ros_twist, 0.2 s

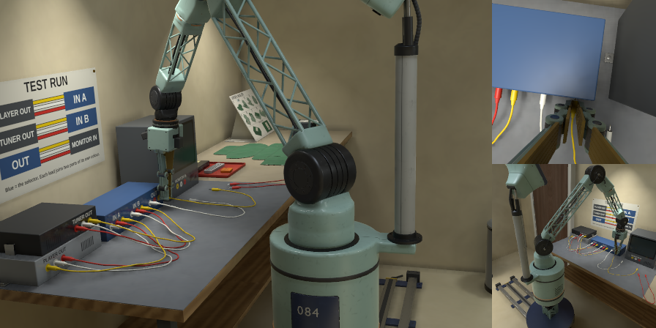R -346 -629 859, 0 -8 -100, -100 2 0, 11. Base. Camera 1545 311 1434, -92 -31 -23, -31 95 -5

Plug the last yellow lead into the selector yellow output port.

twist: {linear: {x: -0.002, y: -0.045, z: -0.003}, angular: {x: -0.02, y: 0.01, z: 0.00}}
gripper: {position: 0.000}
cmd_vel: {linear: {x: 0.000, y: 0.000}, angular: {z: 0.00}}
